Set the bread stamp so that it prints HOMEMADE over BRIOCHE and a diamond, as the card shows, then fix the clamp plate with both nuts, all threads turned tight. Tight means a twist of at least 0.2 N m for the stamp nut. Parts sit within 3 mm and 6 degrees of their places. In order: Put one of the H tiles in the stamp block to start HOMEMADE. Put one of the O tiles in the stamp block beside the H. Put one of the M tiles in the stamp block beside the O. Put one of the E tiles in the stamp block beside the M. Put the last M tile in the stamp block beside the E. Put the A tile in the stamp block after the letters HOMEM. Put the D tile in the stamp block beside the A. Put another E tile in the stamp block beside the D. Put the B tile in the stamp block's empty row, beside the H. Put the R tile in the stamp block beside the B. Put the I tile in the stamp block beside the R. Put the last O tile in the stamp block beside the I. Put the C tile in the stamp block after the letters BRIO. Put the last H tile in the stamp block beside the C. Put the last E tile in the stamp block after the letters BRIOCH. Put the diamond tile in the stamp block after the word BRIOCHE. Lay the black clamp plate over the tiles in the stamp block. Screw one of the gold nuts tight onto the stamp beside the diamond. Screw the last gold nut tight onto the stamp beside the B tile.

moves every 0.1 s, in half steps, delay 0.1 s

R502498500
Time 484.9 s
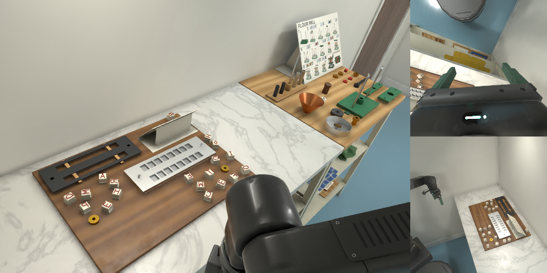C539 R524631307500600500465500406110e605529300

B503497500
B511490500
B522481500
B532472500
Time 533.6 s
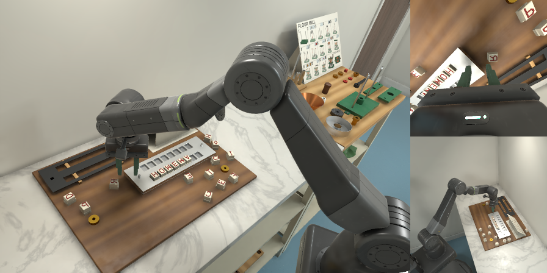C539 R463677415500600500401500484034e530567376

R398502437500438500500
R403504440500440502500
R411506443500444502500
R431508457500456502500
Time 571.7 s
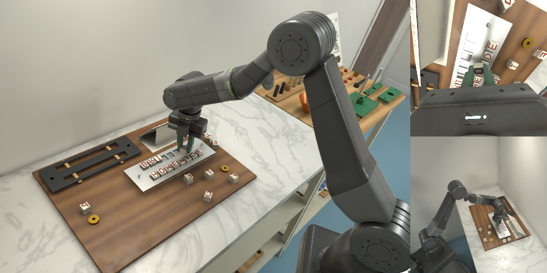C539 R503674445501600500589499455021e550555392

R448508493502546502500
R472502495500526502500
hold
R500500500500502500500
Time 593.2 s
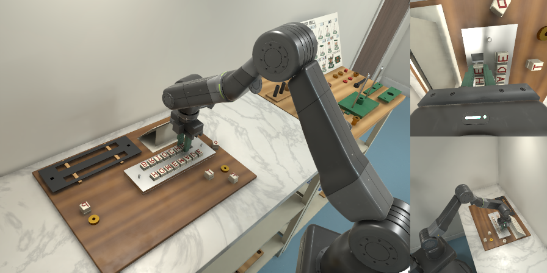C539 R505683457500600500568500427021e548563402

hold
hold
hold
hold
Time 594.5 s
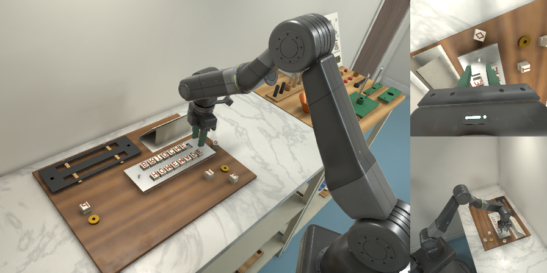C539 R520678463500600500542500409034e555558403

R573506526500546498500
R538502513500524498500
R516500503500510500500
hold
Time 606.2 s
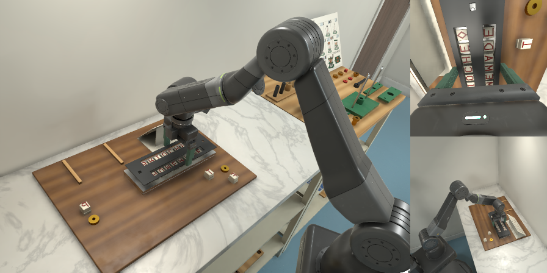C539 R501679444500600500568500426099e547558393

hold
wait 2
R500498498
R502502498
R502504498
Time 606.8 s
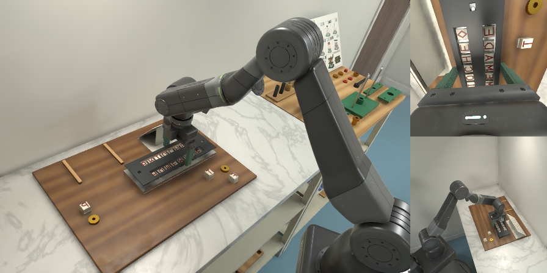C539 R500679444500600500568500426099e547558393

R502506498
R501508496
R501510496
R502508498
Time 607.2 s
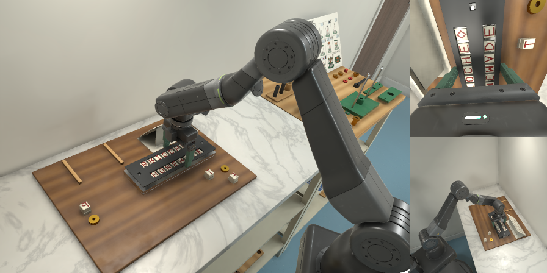C539 R500681444500600500568500426099e546559393

R502508498
R502510498
R500508498
hold
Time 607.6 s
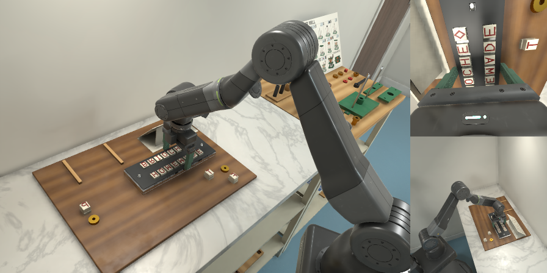C539 R501683444500600500568500426099e545560394

hold
R500500498500500500510
R500500498500500500507
hold
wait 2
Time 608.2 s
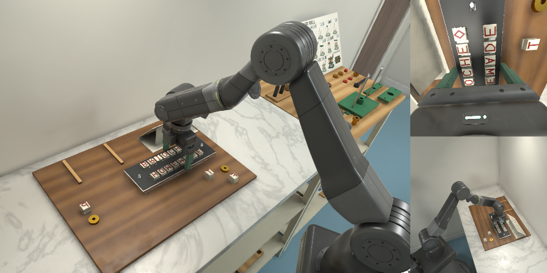C539 R500684444500600500568500426106e545561394

hold
R502494498
R504488499
R516476499500494500500
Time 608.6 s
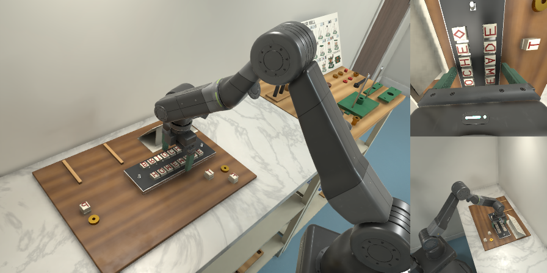C539 R500684444500600500568500426106e545561394

R537460497500486500500
R562456495500474500460
R587468492500462500460
R601486492500456500460
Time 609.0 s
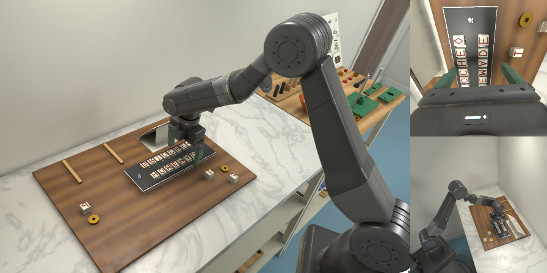C539 R508677443500600500575500434106e551554392

R607500491500454500500
R605512493500456498460
R597522491500460498473
R574522493500468500500
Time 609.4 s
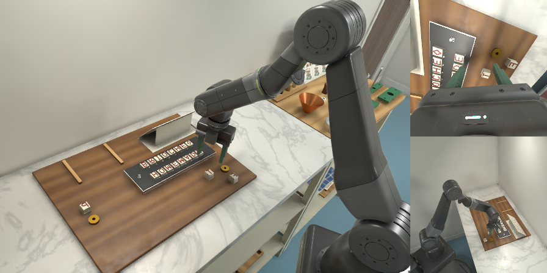C539 R530677442500600500593500463066e562547392

R546516494500480500500
R521508496
R507502497500498498500
hold
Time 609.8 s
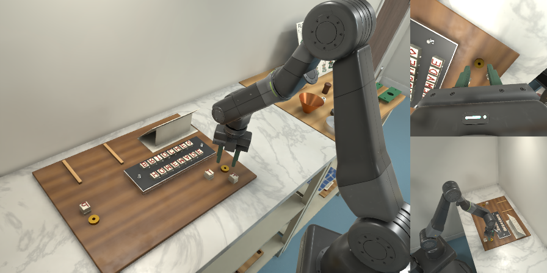C539 R541680441500600500598500478039e565546394

hold
hold
hold
R502506500
R504514501
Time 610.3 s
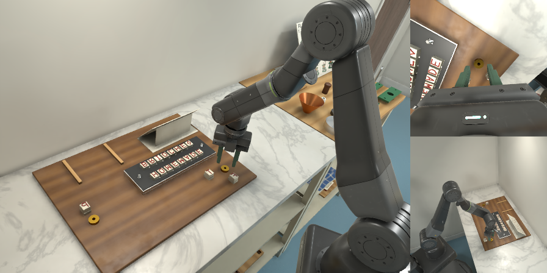C539 R541681441500600500598500478039e565546394

R502522500
R502526498
R500524498
R503518496500498500461
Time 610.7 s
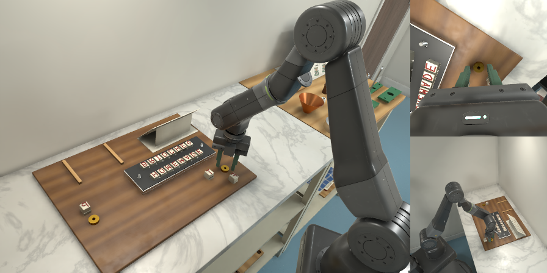C539 R541686441500600500598500478039e563548397

R500510498
hold
hold
hold
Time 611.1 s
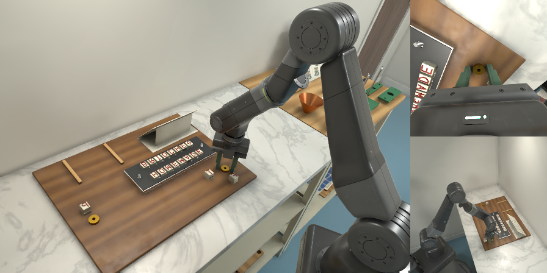C539 R541688441500600500598500479028e562550398

hold
R502496498
R497490504500496500500
R487480514500486502500
R465462534500464502500
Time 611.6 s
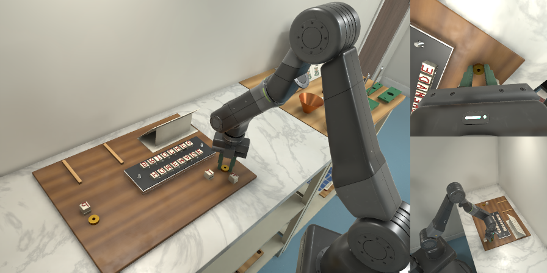C539 R541687442500600500598499480026e562550398

R448450553500444500500
R435456567502432500500
R432474569502430500500
R444492559500440500500
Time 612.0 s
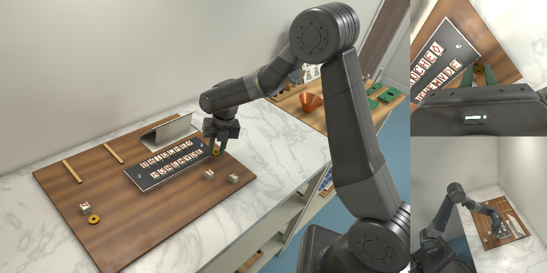C539 R531679453500600500598500517026e561551399

R460504543500456502500
R480506523500476502500
R493502507502490500500
hold
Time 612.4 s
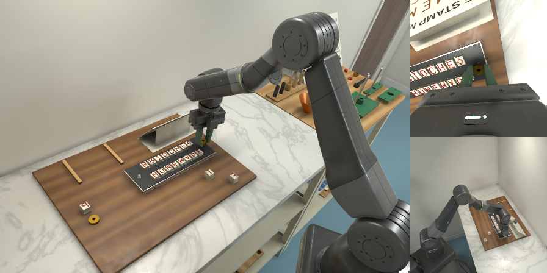C539 R521679463500600499587500549026e557558404

hold
hold
R500504500
R502506500
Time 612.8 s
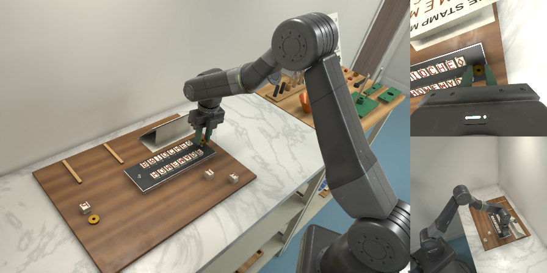C539 R521679463500600500586500550026e556558404

R502508500
R500506498
R500508498
R500508498
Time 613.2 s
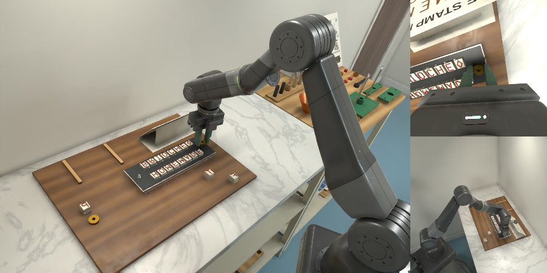C539 R521681463500600500587500550026e556559405

hold
hold
R502500498500526502500
R502500498500554500500
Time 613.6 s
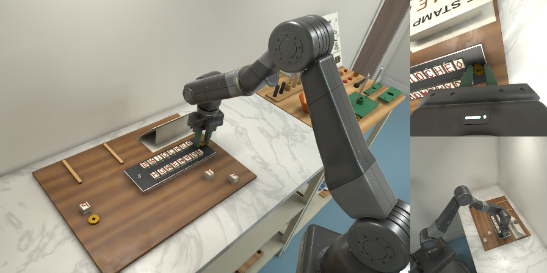C539 R521682463500600500587500548026e555560405

R502500498500582500500
R502500498500604500500
R502500498500614500500
R502500498500616500500
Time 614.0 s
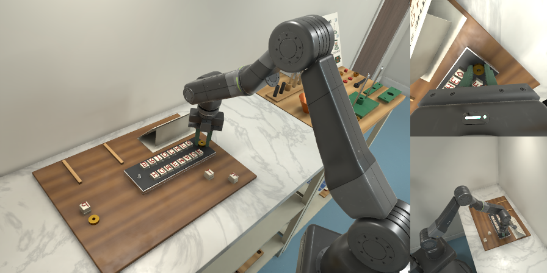C539 R521682463500600500599500485026e556559406

R503500496500616500500
R503500496500616500500
R503500496500616498500
R503500496500616498500
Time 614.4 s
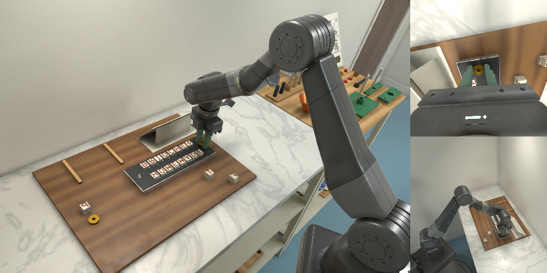C539 R521682463500600500553500415026e556559405

R503500496500614500500
R503500496500614500500
R503500496500616500500
R501500496500616500500
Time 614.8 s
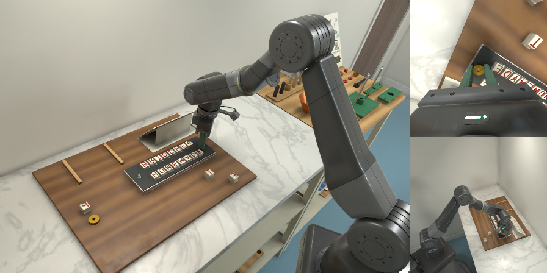C539 R521682463500600500470500405026e556559405

R501500496500616500500
R501500496500616500500
R501500496498616500500
R501500496500614500500
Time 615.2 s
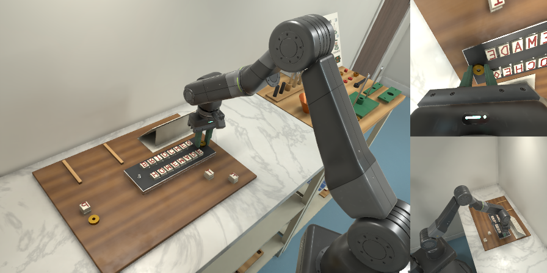C539 R521682463500600500408500461026e556559405

R501500496500614500500
R501500496500616500500
R500500498500616500500
R500500498500616500500
